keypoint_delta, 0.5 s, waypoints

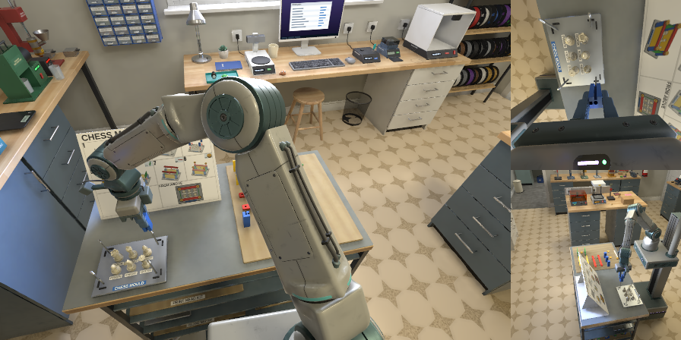R -310 592 397, 0 100 0, -21 0 98, 22. Base. Camera 747, 0 71 71, 100 0 0

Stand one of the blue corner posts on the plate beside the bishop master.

R502544500497501521506500480 B500500500
